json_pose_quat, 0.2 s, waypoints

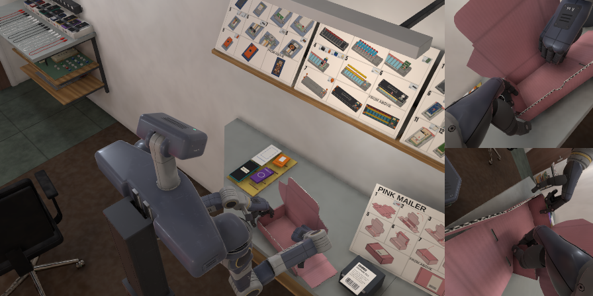R 498 -152 20, 45 0 -90, -13 99 -7, 0, tips 27 54 117, 18 59 125, 4 50 120, -12 55 122, -26 56 109. L 438 33 51, 10 -9 -99, -97 22 -12, 44, tips 15 -6 124, 13 -88 125, 5 -42 79, -10 -40 66, -21 -39 59. Base. Camera -368 -809 1545, 44 59 -68, 78 -63 -5
{"right": {"position": [0.498, -0.152, 0.020], "rotation": [0.228, -0.072, 0.971, -0.020], "gripper": 0.000, "thumb": [0.027, 0.054, 0.117], "index": [0.018, 0.059, 0.125], "middle": [0.004, 0.050, 0.120], "ring": [-0.012, 0.055, 0.122], "little": [-0.026, 0.056, 0.109]}, "left": {"position": [0.438, 0.033, 0.051], "rotation": [0.009, -0.620, 0.782, -0.067], "gripper": 0.044, "thumb": [0.015, -0.006, 0.124], "index": [0.013, -0.088, 0.125], "middle": [0.005, -0.042, 0.079], "ring": [-0.010, -0.040, 0.066], "little": [-0.021, -0.039, 0.059]}, "base": [0.000, 0.000, 0.000]}

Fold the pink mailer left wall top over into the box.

{"right": {"position": [0.496, -0.151, 0.005], "rotation": [0.221, -0.075, 0.972, -0.021], "thumb": [0.022, 0.076, 0.102], "index": [0.019, 0.035, 0.114], "middle": [0.005, 0.049, 0.120]}, "left": {"position": [0.440, 0.031, 0.052], "rotation": [0.028, -0.651, 0.758, -0.023], "middle": [0.006, -0.042, 0.079], "ring": [-0.010, -0.041, 0.065]}, "base": [0.000, 0.000, 0.001]}
